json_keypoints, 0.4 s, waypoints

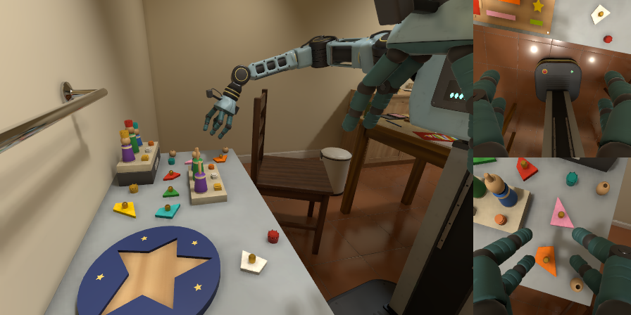R 449 -594 117, 50 6 -86, 12 -99 0, 43, tips 19 -29 131, 19 30 132, -19 29 131, -19 -29 131. L 432 58 296, 0 0 -100, 0 -100 0, 112, tips 19 66 131, 19 -66 131, -19 -66 131, -19 66 131. Base. Camera 700 203 368, -37 -84 -39, -92 39 2
{"right": {"points": [388.7, -601.6, 221.1, 444.9, -562.8, 117.5, 452.6, -625.1, 117.4], "thumb": [18.6, -29.1, 131.1], "index": [18.6, 29.9, 131.5], "middle": [-18.6, 29.4, 131.0], "ring": [-18.6, -29.3, 131.4]}, "left": {"points": [432.5, 57.6, 416.5, 432.3, -8.1, 296.4, 432.2, 123.6, 296.6], "thumb": [18.6, 66.1, 131.0], "index": [18.6, -66.1, 131.1], "middle": [-18.6, -66.1, 131.0], "ring": [-18.6, 66.1, 131.0]}, "base": [0.0, 0.0, 0.000]}

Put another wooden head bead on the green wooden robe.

{"right": {"points": [332.6, -652.4, 177.4, 392.6, -620.9, 73.5, 392.8, -683.5, 73.5], "thumb": [18.6, -28.9, 131.1], "index": [18.6, 29.9, 131.4], "middle": [-18.6, 30.1, 131.2], "ring": [-18.6, -29.1, 131.7]}, "left": {"points": [432.4, 57.4, 416.5, 432.3, -8.2, 296.3, 432.3, 123.5, 296.6]}, "base": [0.0, -0.1, 0.000]}
